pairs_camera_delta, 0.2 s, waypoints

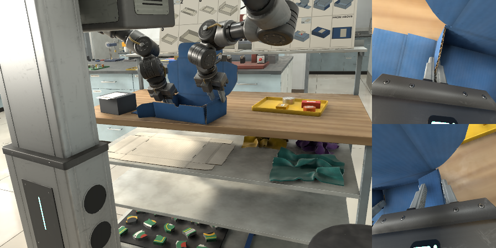R 121 -100 1177, 32 60 73, 82 20 -53, 36. L -65 -69 1303, 33 69 65, 83 12 -54, 2. Base. Camera 331, -5 -95 -29

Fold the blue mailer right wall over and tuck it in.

R: position x=+3 y=+23 z=+9 rotation rx=-3.3 ry=+1.9 rz=-5.0 grip=-6 | L: position x=+0 y=+9 z=+2 rotation rx=-0.6 ry=+0.2 rz=+0.4 grip=-2 | base forward=+0 left=+0 turn_left=+0.1
